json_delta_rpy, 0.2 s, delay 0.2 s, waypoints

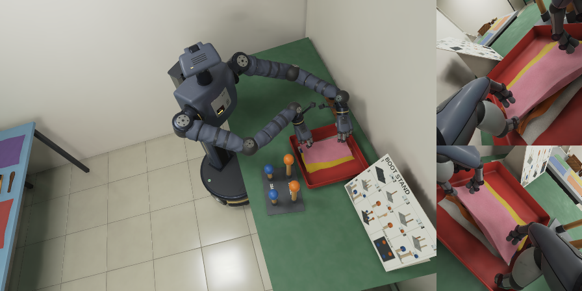R 508 172 75, -12 10 -99, 89 -44 -15, 66, tips 15 6 124, 24 87 125, 6 88 125, -10 40 66, -21 39 59. L 655 285 59, 11 -9 -99, -60 79 -14, 24, tips 15 -27 124, 24 -66 125, 6 -66 125, -10 -41 66, -22 -39 59. Base. Camera 889 -601 1489, -46 29 -84, 76 61 -21

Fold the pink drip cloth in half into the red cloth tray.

{"right": {"position": {"x": 0.2, "y": -0.2, "z": 9.5}, "grip": 0.93, "thumb": {"thumb_x": 0.0, "thumb_y": -14.2, "thumb_z": -0.5}, "index": {"index_x": 0.0, "index_y": 15.2, "index_z": -0.5}, "middle": {"middle_x": 0.0, "middle_y": 14.7, "middle_z": 0.0}, "ring": {"ring_x": 0.0, "ring_y": 0.0, "ring_z": 0.2}, "little": {"little_x": 0.7, "little_y": 0.4, "little_z": -0.2}}, "left": {"position": {"x": -0.2, "y": -0.5, "z": 11.1}, "rotation": {"roll": -0.4, "pitch": -0.6, "yaw": 0.0}, "grip": 0.53, "thumb": {"thumb_x": 0.0, "thumb_y": 17.3, "thumb_z": 0.0}, "index": {"index_x": 0.0, "index_y": -17.4, "index_z": 0.0}, "middle": {"middle_x": 0.0, "middle_y": -16.9, "middle_z": 0.0}, "ring": {"ring_x": -0.1, "ring_y": -0.1, "ring_z": 0.1}, "little": {"little_x": 0.5, "little_y": -0.7, "little_z": -0.5}}, "base": {"forward": 0.2, "left": 0.0, "turn_left": 0.0}}
